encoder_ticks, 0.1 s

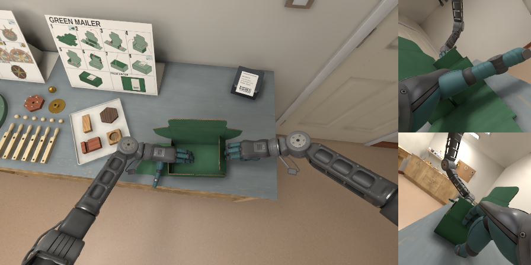R joints 29 57 -66 97 129 -43 -96, 394 -138 896, 1 44 -90, 3 90 44, 52, tips 15 13 124, 21 79 125, 4 80 125, -13 81 122. L joints 7 22 -26 76 93 -69 -101, 402 82 805, 0 -47 -88, 7 88 -47, 89, tips 122 -3 32, 17 -106 124, 5 -107 125, -12 -102 121. Torso joints 639. Base. Head 0 69. Camera 217 0 1618, 36 0 -93, 0 -100 0
2380,2693,1301,3151,3518,1558,956,52,15,13,124,21,79,125,4,80,125,-13,81,122,2127,2299,1751,2911,3105,1263,900,89,122,-3,32,17,-106,124,5,-107,125,-12,-102,121,639,0,0,2048,2047,2830

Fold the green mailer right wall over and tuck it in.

2348,2657,1341,3139,3573,1544,905,56,15,13,124,21,80,126,4,88,125,-13,81,122,2132,2288,1744,2873,3104,1258,891,74,122,-1,31,17,-102,125,6,-102,126,-13,-102,121,638,0,0,2048,2049,2830
